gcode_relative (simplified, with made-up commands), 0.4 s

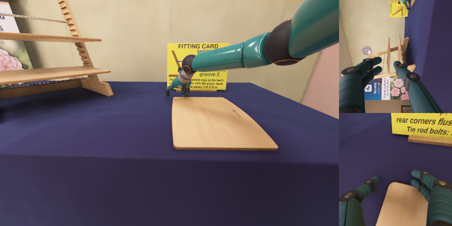R 652 -618 26, 62 -33 -71, -51 -86 -5, 67, tips 0 -43 145, 12 42 147, -12 41 147. L 490 230 211, 63 -77 -1, 3 4 -100, 25, tips 0 4 152, 12 -38 147, -12 -38 147. Base. Head -46 24. Camera 164 -66 236, 64 -66 -40, -72 -70 0

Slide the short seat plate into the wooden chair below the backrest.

T1 G91 G1 X1.8 Y-0.7 Z3.1 A-0.4 B-0.1 C0.4 S68.9
T2 G91 G1 X0.0 Y0.0 Z0.0 A0.0 B0.0 C0.0 S24.8
M100 (base) 0.5 -0.2 0.0
